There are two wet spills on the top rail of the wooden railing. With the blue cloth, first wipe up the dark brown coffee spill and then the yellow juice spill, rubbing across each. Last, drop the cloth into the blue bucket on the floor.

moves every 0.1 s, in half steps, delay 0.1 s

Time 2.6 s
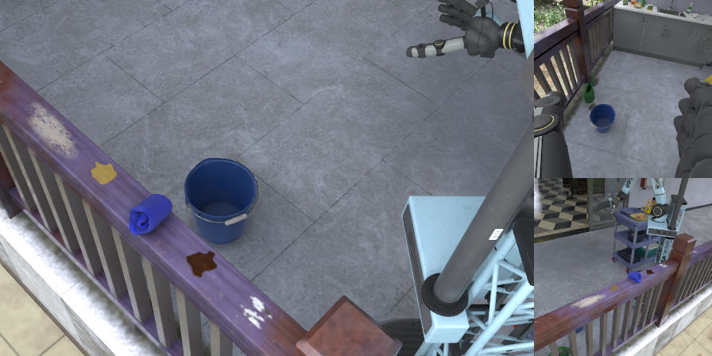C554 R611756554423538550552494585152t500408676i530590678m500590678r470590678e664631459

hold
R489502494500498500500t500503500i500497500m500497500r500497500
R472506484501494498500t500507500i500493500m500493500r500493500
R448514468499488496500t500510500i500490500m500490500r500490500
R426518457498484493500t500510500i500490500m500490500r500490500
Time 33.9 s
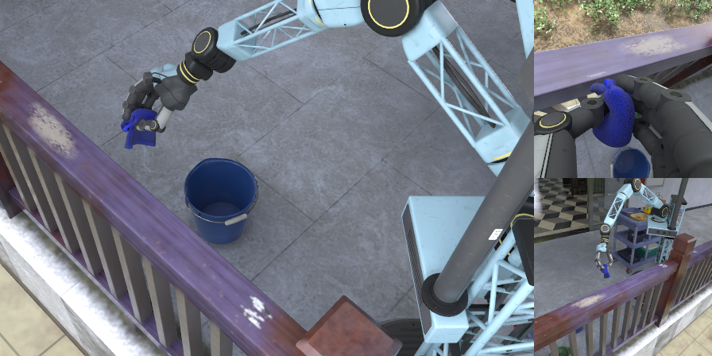C554 R432801512431571486463482591018t500475674i530500676m500516679r470507678e568684489

hold
hold
hold
hold
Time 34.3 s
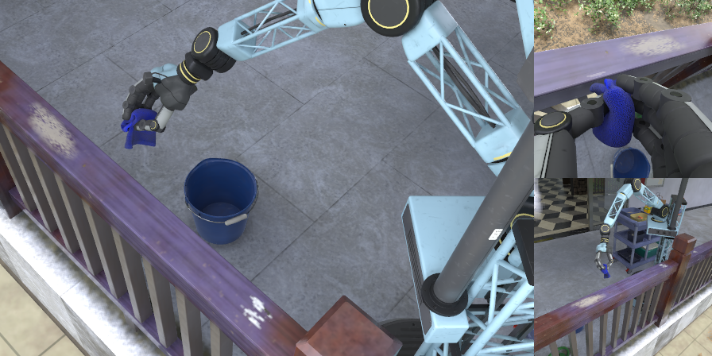C554 R432801512431571486463482591018t500475674i530500676m500516679r470507678e568684489

hold
hold
hold
hold
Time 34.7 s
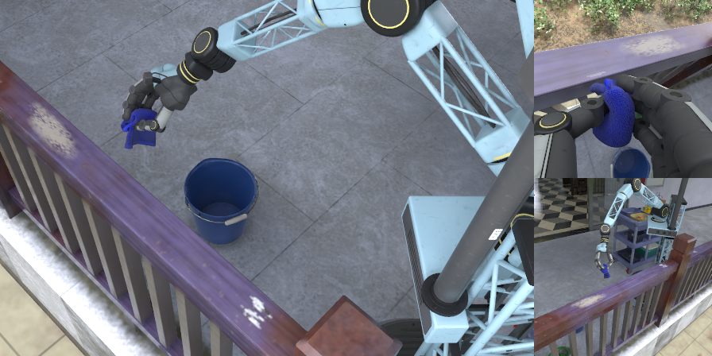C554 R432801512431571486463482591018t500475674i530500676m500516679r470507678e568684489

hold
hold
hold
hold
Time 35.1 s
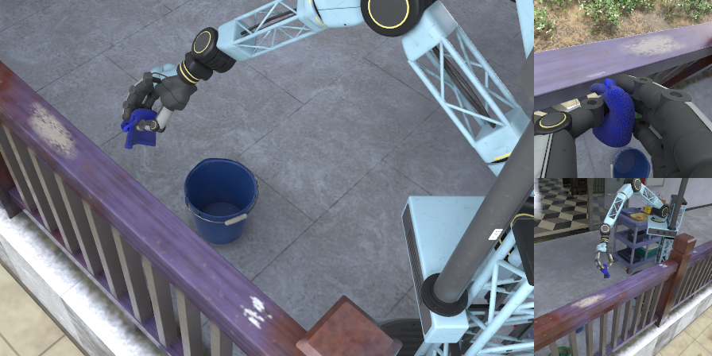C554 R432801512431571486463482591018t500475674i530500676m500516679r470507678e568684489

hold
hold
hold
hold
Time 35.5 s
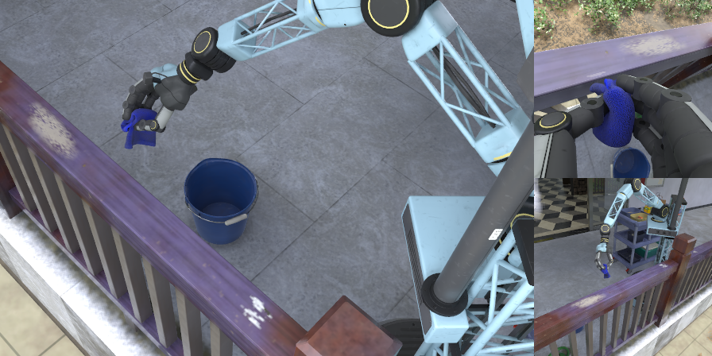C554 R432801512431571486463482591018t500475674i530500676m500516679r470507678e568684489

R492500482502496501500
R479502458508490503500
R465504430513480505500
R457506412517474506500
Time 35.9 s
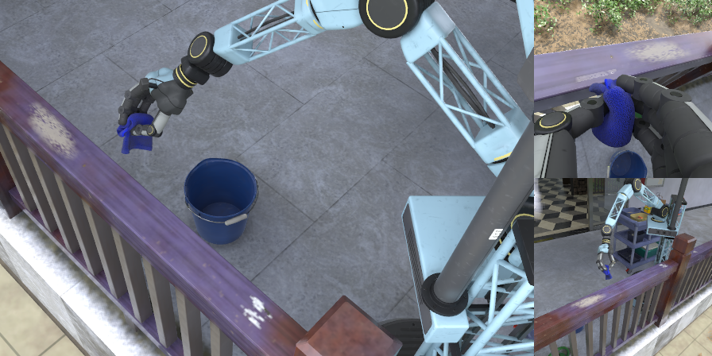C554 R428801504431570484456476587018t500475674i530500676m500516679r470506678e566685487

R452506404519472507500
R448506401519472507500
R453512417517472506500
R456520438517472506500
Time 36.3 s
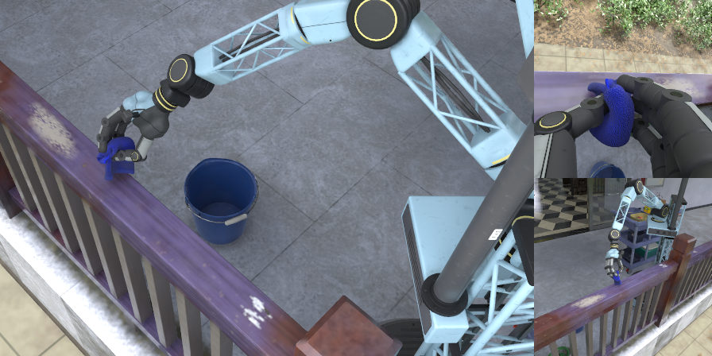C554 R417804483432570479440462570018t500475674i530501677m500516679r470505677e559689482

R462534469517476506500
R464544494515478505500t500514495
R467552516513478505500r500493497
R466554528513480505500
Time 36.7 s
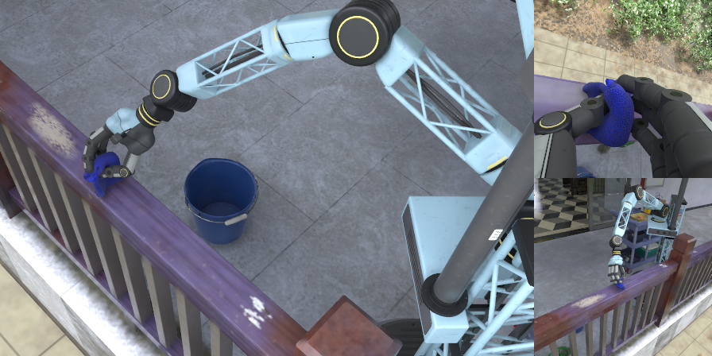C554 R410812482433570475432454557018t500475674i530501677m500516679r470504677e552700482

R464540536509486505500
R461522539505492504500
R457510544504496501500
R452508544
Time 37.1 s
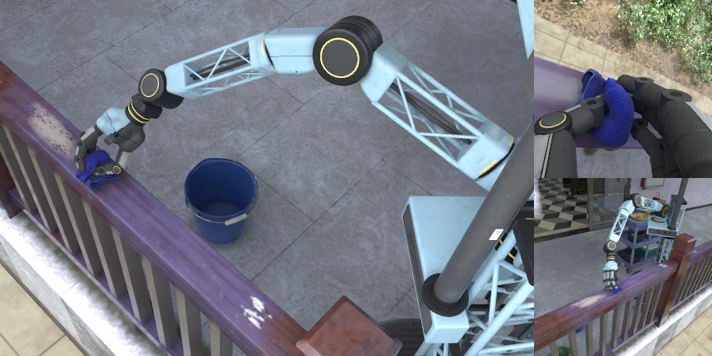C554 R402817490433570473429451550018t500475674i530501677m500516679r470504677e546714482

R450508544
R450506544
R456506535
R469506521
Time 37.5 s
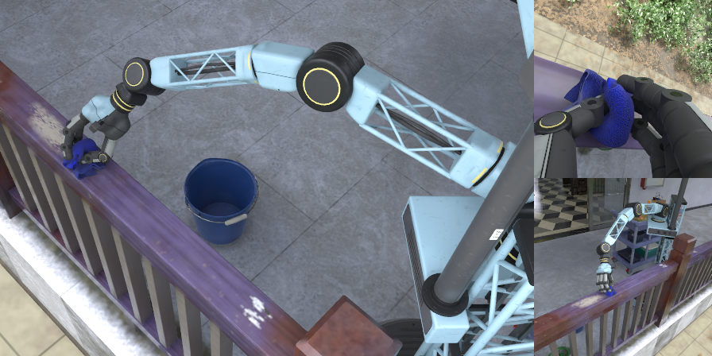C554 R392817499434570473428451550018t500475674i530501677m500516679r470504677e540730478

R499506497
R525506477e516442510
R544506460i500494497e524418515
R551506452e530420517
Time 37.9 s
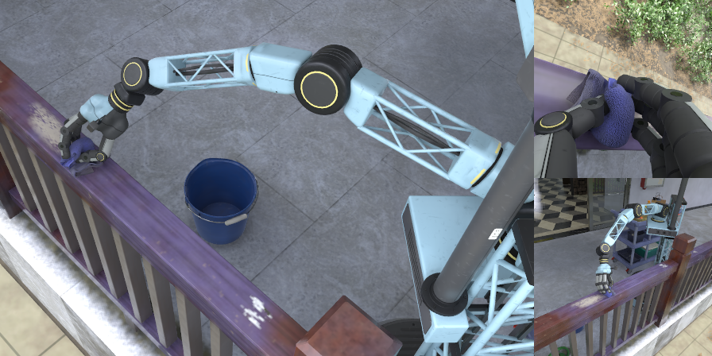C554 R395817495433569474429450550017t500476674i530501677m500516679r470504677e542723479

R551506452e530430517
R552504457498500499500e530440517
R546492466496504499500r500493497
R541474481493510495500
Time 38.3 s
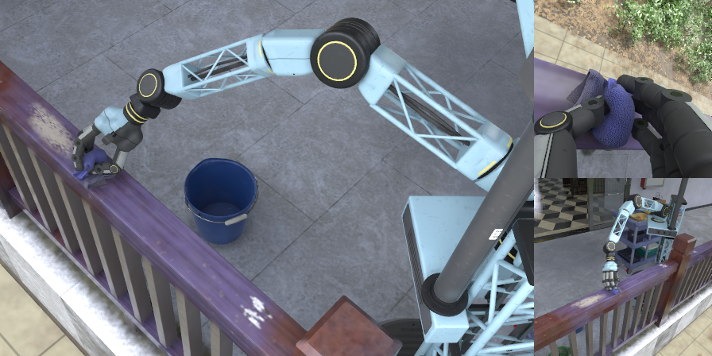C554 R406816486432569475431451553017t500476674i530501677m500516679r470504677e548709482

R539446497487516493500
R541426515483524494500
R542432536483526494500
R535454555481526493500
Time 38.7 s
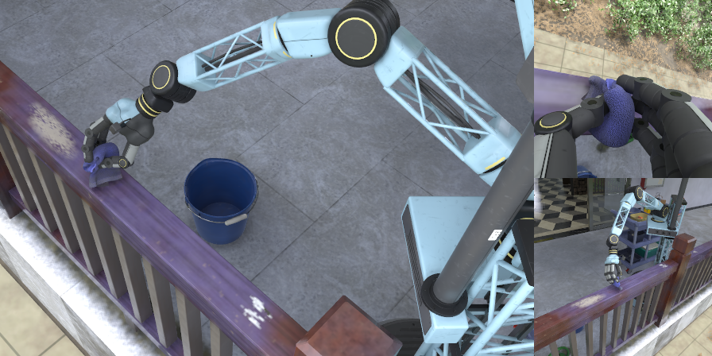C554 R413804489431569478438459567018t500475674i530500676m500516679r470505678e556694482

R531478575481528493500
R532490594479530493500
R534494601479530493500
R531496598479530493500
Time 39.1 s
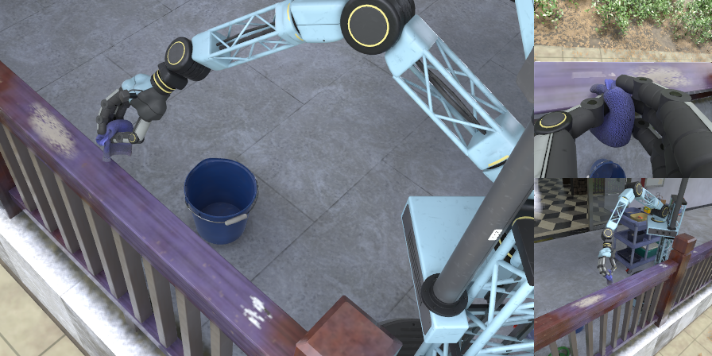C554 R420801507431570483451473583018t500475674i530499676m500516679r470506678e560691486

R525498579483526494500
R518498557489518496500i500496498
R509498529494510498500
hold
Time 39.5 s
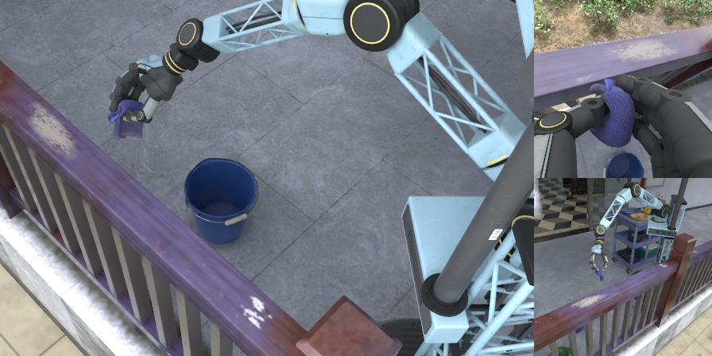C554 R424801520431571485462482591018t500475674i530499676m500516679r470506678e561692488

hold
hold
R500498500500502500500
hold
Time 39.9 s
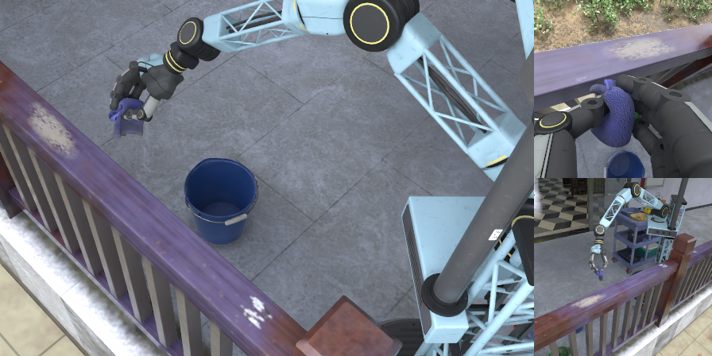C554 R424801520431571486463482591018t500475674i530499676m500516679r470506678e561692488

hold
hold
hold
hold
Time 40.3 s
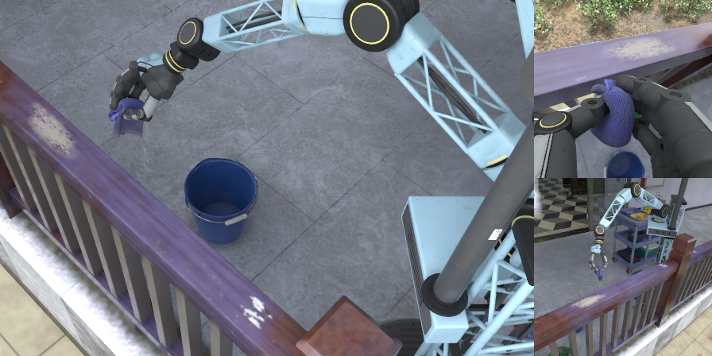C554 R423801520431571486463481591018t500475674i530499676m500516679r470506678e561692488

hold
hold
hold
hold
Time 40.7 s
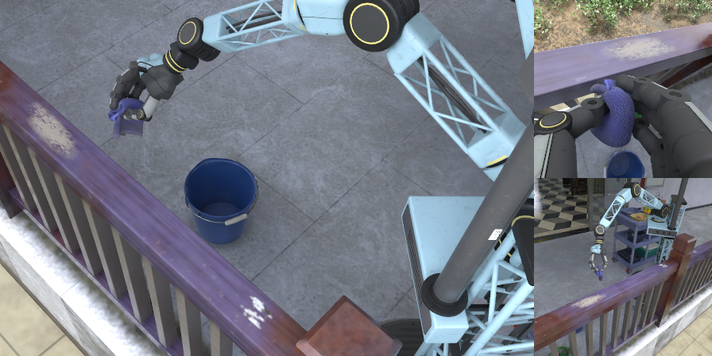C554 R423801520431571486463481591018t500475674i530499676m500516679r470506678e561692488

hold
hold
hold
hold
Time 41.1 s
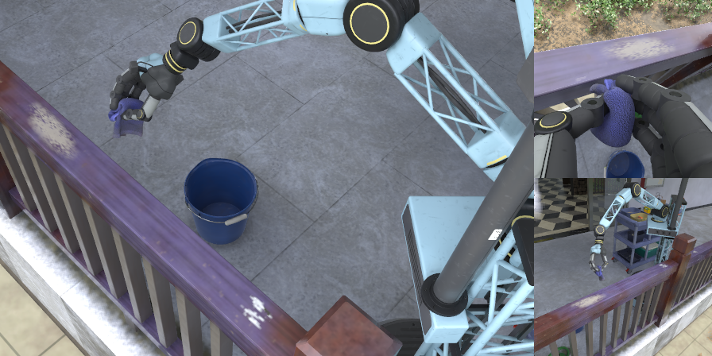C554 R423801520431571486463481591018t500475674i530499676m500516679r470506678e561692488

hold
hold
hold
hold
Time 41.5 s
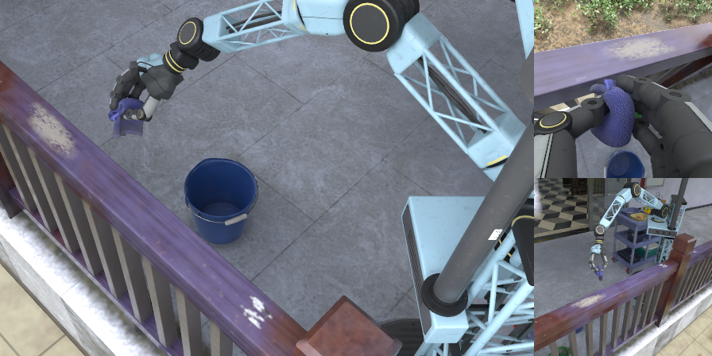C554 R423801520431571486463481591018t500475674i530499676m500516679r470506678e561692488

hold
hold
R511516510498506499500
R521534525497510501500
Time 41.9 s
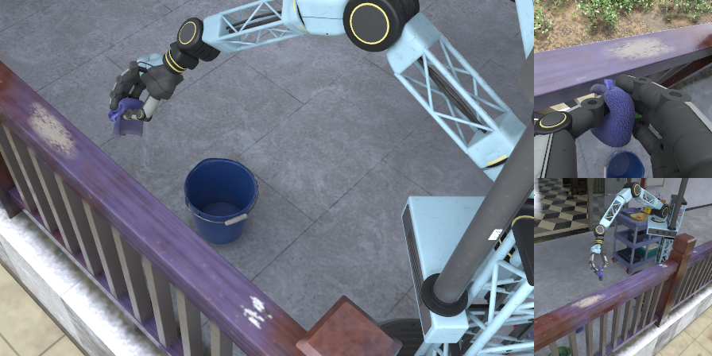C554 R424802521431571487464482591018t500475674i530499676m500516679r470506678e561692488

R533558544496514501500e513524534
R541574557496518501500e516534544
R545584559496520501500e520542550
R546584561496520501500
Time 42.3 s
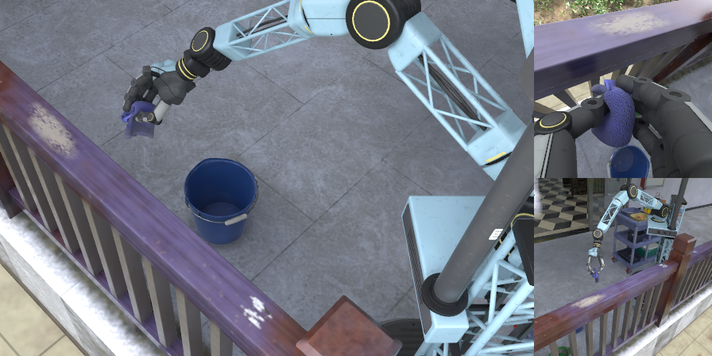C554 R431816531429570493474484595018t500476674i530499676m500516679r470506678e565699497

R546584561496520501500
R545584559496520501500
R545584559496520501500
R546584561495520502500
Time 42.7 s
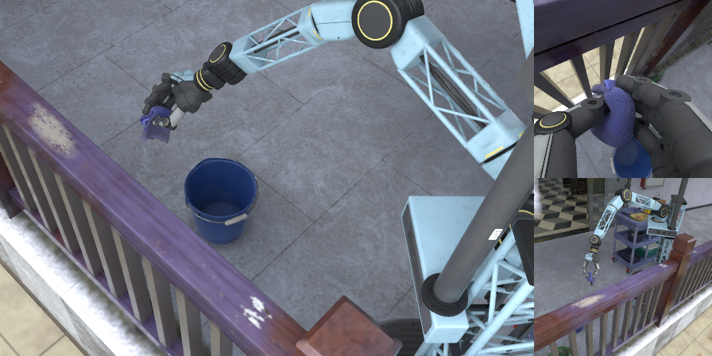C554 R442836546429570501489487599017t500476674i530499676m500517679r470506678e571711508

R546584561495522502500
R546584561496522501500
R543582558496520501500
R543584558496520501500
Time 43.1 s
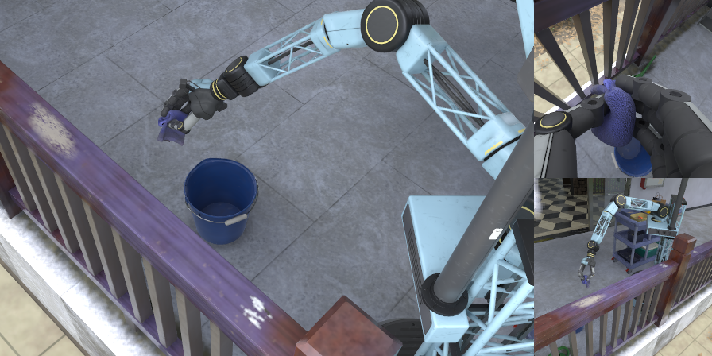C554 R450851557429570508502490599017t500476674i530499676m500517679r470506678e579726519

R546586561496522501500
R546584561496522501500
R544582560497520501500
R544582560497520501500
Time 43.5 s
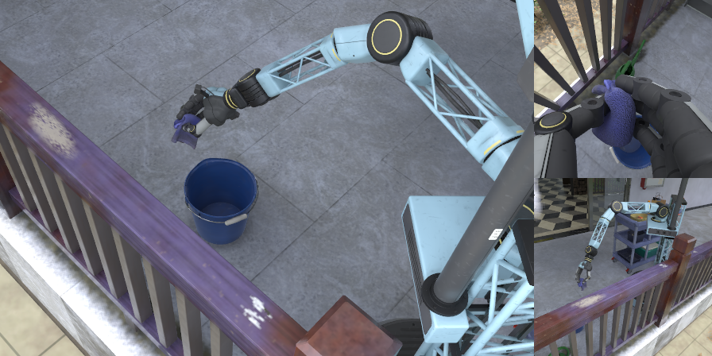C554 R459869570431570516516493598017t500476674i530499676m500517679r470506678e586744525

R542582560495520502500
R542582560495522502500
R544584560497522501500
R544584560497522501500
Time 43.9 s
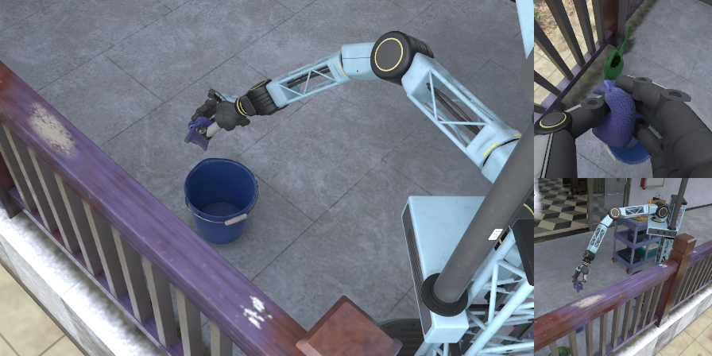C554 R468887583433570524529496595017t500476674i530499676m500517679r470506678e591761527

R542582560496520501500
R542582560496520501500
R540580559497522501500
R540578559497522501500
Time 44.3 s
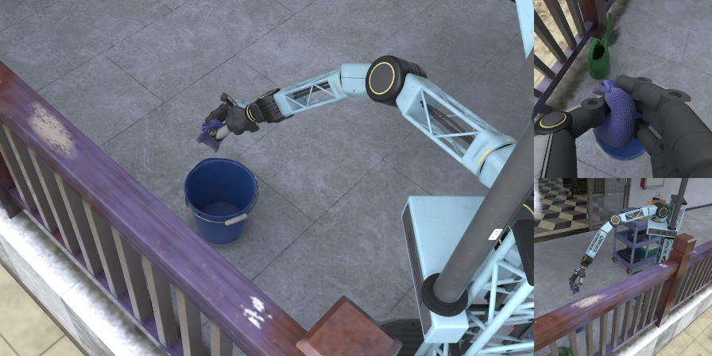C554 R478905596436571531542499591017t500476674i530499676m500517679r470506678e590778523

R531562549497516501500
R518542534500512500500
R508520518
R502506505
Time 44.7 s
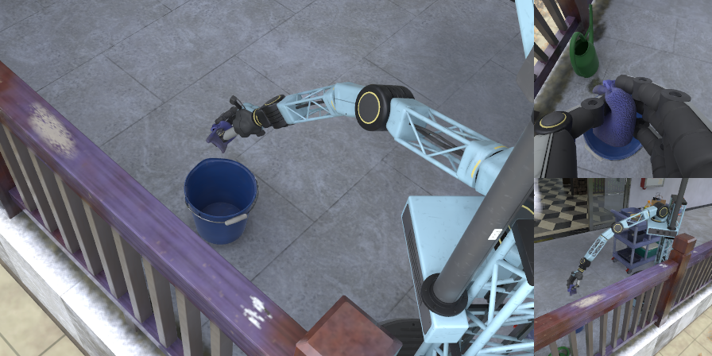C554 R483915604439571535549500587017t500476674i530499676m500517679r470506678e585790516

hold
hold
hold
hold
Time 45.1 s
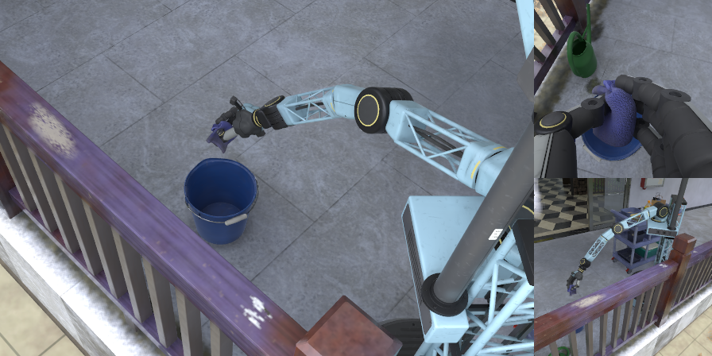C554 R483915604439571535550500587017t500476674i530499676m500517679r470506678e585790516

hold
hold
hold
hold
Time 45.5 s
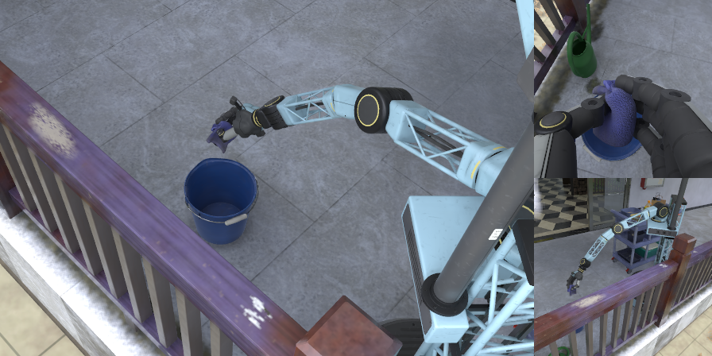C554 R483915604439571535550500587017t500476674i530499676m500517679r470506678e585790516

hold
hold
hold
hold
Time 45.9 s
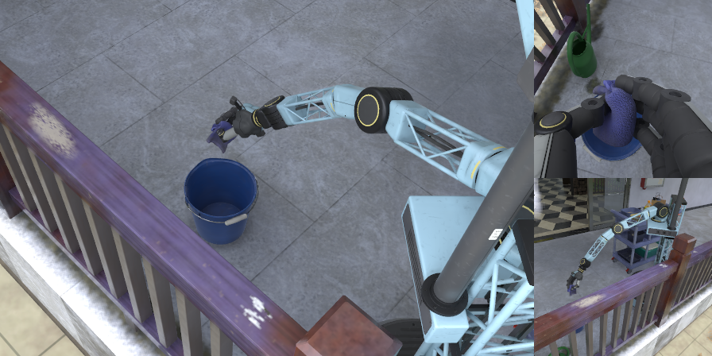C554 R483915604439571535550500587017t500476674i530499676m500517679r470506678e585790516

hold
hold
hold
hold
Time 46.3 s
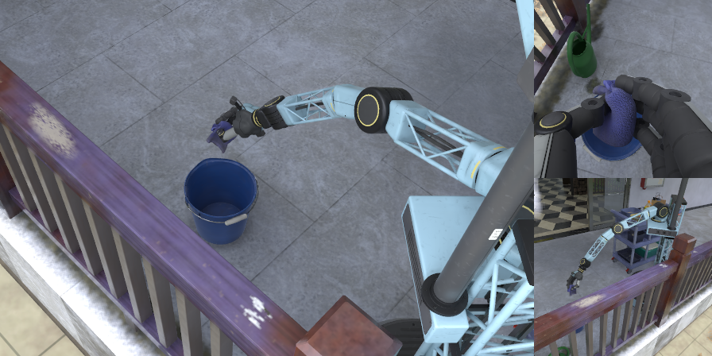C554 R483915604439571535550500587017t500476674i530499676m500517679r470506678e585790516

hold
hold
R500502500
R500510500e494510498
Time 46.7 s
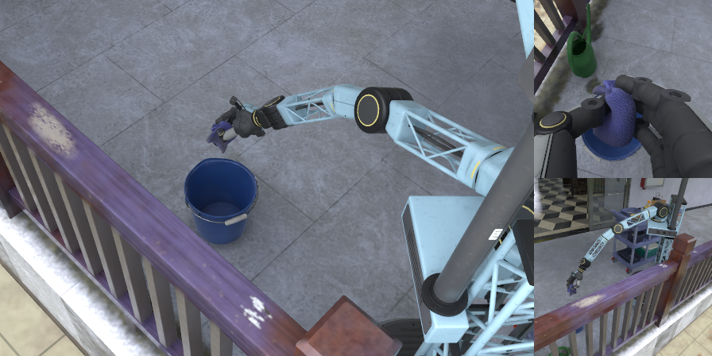C554 R483915604439571535550500587017t500476674i530499676m500517679r470506678e585790516

R500524500e496522499
R502538501e497536501
R502548501e497548497
R500552500e494558492
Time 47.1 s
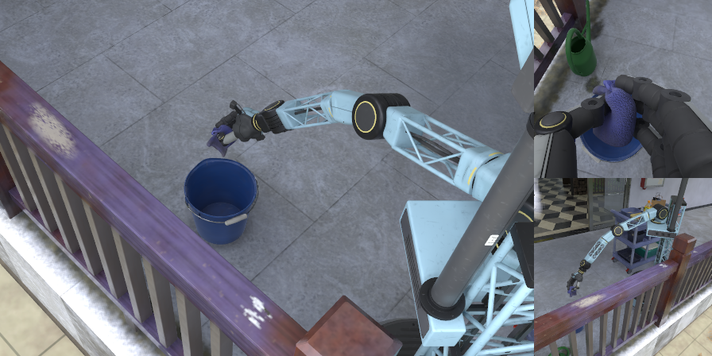C554 R483923604439571535550500587017t500476674i530499676m500517679r470506678e584797516

R500548500e496552492
R500542500e497544497
R499536502e499538502
R500542500e498542499
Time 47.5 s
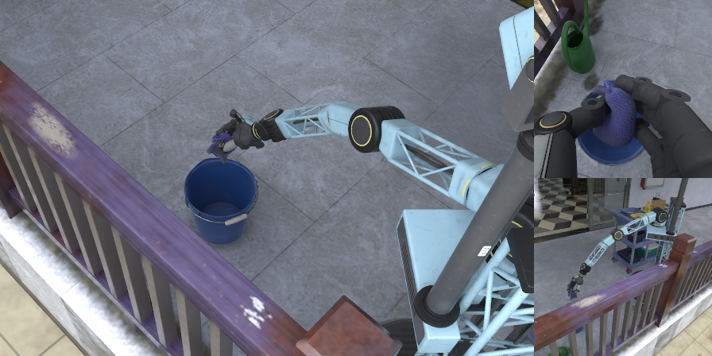C554 R483933604439571535550500587017t500476674i530499676m500517679r470506678e584808514

R500540500e499540502
R500538500e499538502
R499536502e501538503
R500542500e500542500
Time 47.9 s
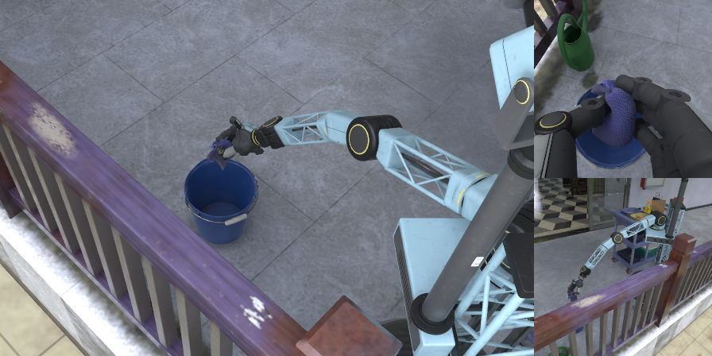C554 R483942604439571535550500587017t500476674i530499676m500517679r470506678e584816515

R500544500e500544500
R500544500e500542500
R500540500e502538505
R500530500e506526513
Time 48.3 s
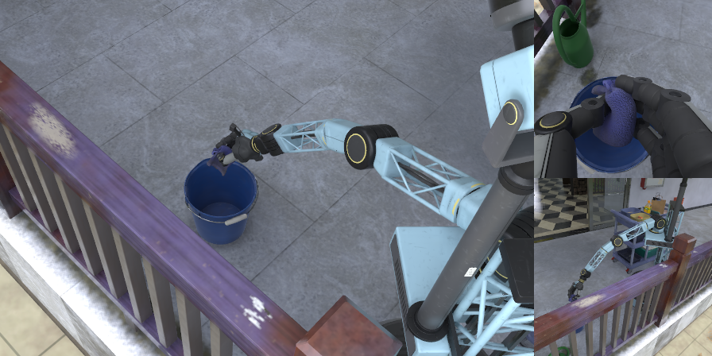C554 R483950604439571535550500587017t500476674i530499676m500517679r470506678e584825515

R500518500e505514510
Re501504504
Rm500487495
hold
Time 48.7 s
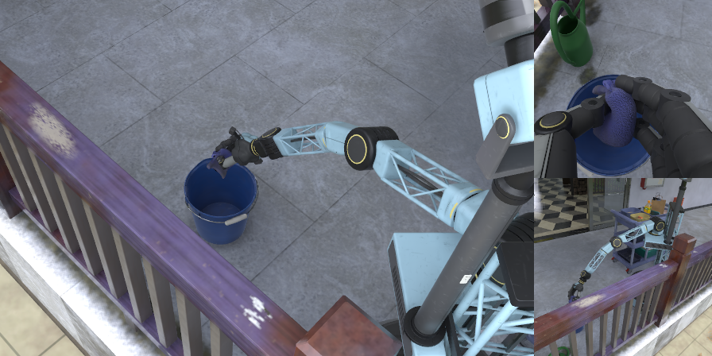C554 R483952604439571535550500587017t500476674i530499676m500517679r470506678e585827516

hold
hold
hold
Rt500512496i500497498m500488495r500492496
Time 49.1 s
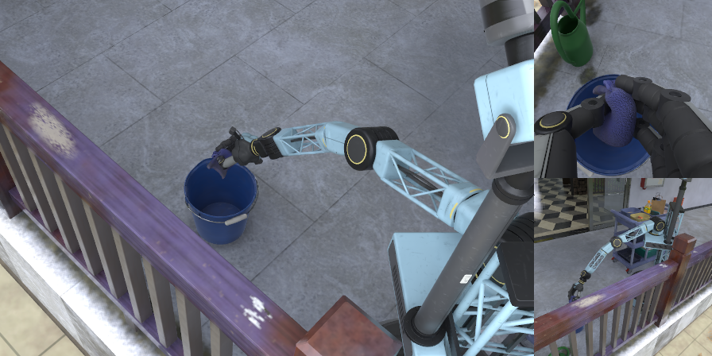C554 R483952604439571535550500587017t500476674i530499676m500517679r470506678e585827516

Rt500502499i500511502m500500498r500505499
Rt500485502i500527504m500518500r500526501
Rt500474502i500542502m500521499r500531500
Rt500473501i500537500m500527498r500537499
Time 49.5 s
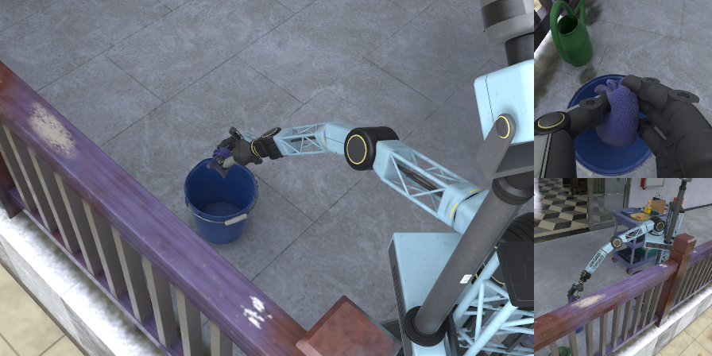C554 R483952604439571535550500587042t500466675i530522679m500531679r470526679e585827516

Rt500480500i500526499m500521498r500527498
Rt500492500i500515499m500511499r500514499
Rt500498500i500506500m500503500r500503500
R503496499t500499500i500504500m500501500r500500501
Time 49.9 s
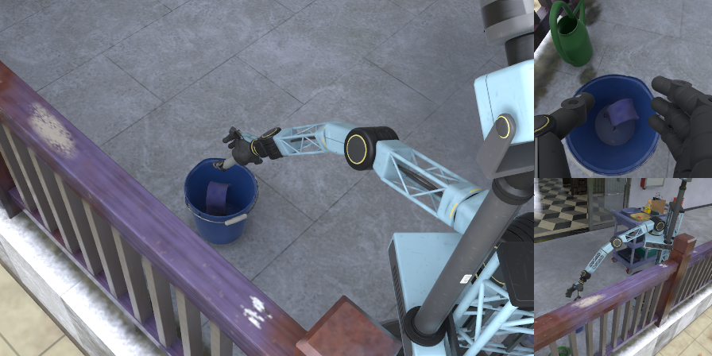C554 R483952604439571536550500586077t500448676i530548678m500549678r470550678e585827516

R508480496t500496500i500505500m500504500r500503500
R513458492t500492500i500509500m500508500r500507500
R515438486t500490500i500511500m500510500r500510500
R518426479t500488500i500512500m500511500r500511500
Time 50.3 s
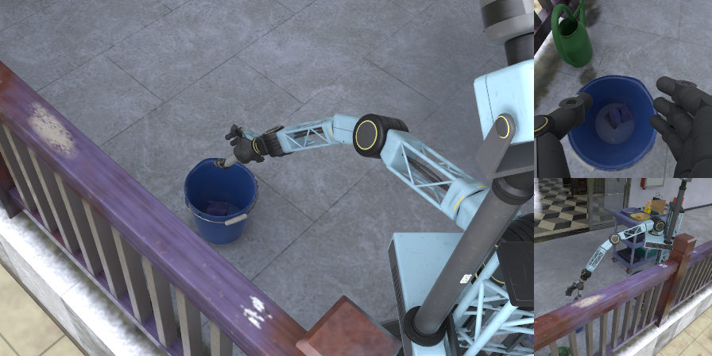C554 R485943602439571536551499586093t500441676i530558678m500558678r470558678e595819525

R519416477t500488500i500511500m500511500r500511500
R520404475t500488500i500511500m500511500r500511500e573420545
R519410477m500508500e558420534
R515428482e541438523
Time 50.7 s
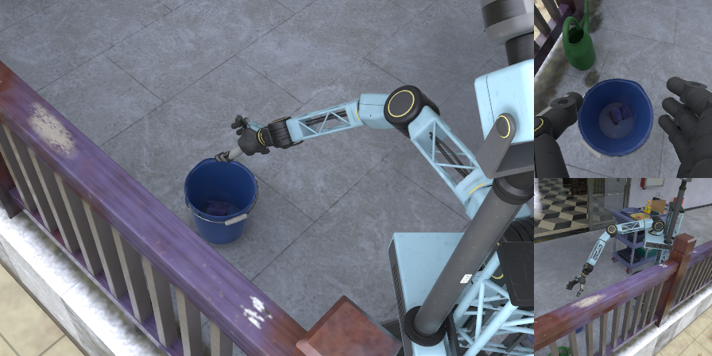C554 R488925598439570537550499586116t500430676i530569678m500569678r470569678e612805535

R513460488e523460513
R505484493e507480505
Re497496501
R500500500
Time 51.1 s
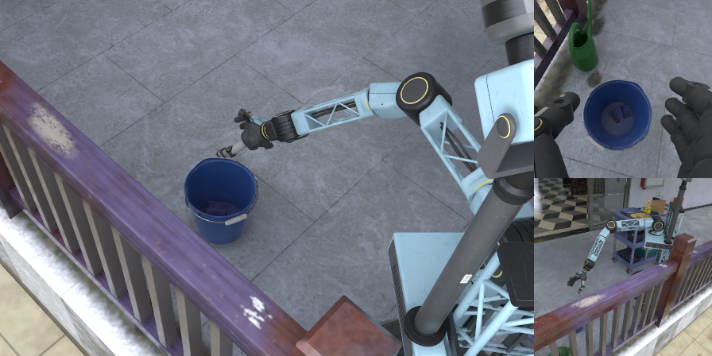C554 R490920596439571536550499587119t500428676i530570678m500570678r470570678e616800536

hold
hold
hold
hold
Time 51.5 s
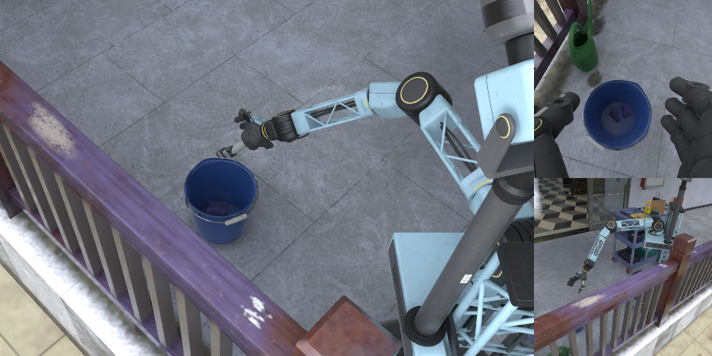C554 R490920597439571536550500587119t500428676i530570678m500570678r470570678e616800536

hold
hold
hold
R500500500
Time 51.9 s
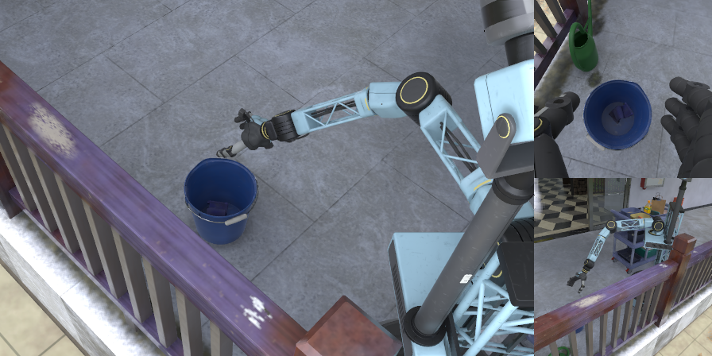C554 R490920597439571536550500587119t500428676i530570678m500570678r470570678e615800536

hold
hold
hold
hold
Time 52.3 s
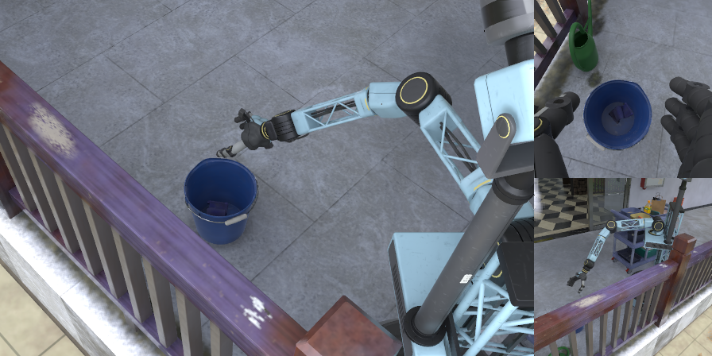C554 R490920597439571536550500587119t500428676i530570678m500570678r470570678e615800536

hold
hold
hold
hold
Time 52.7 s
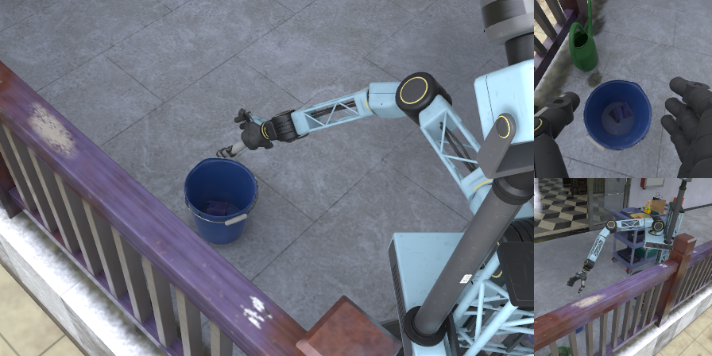C554 R490920597439571536550500587119t500428676i530570678m500570678r470570678e615800536

done
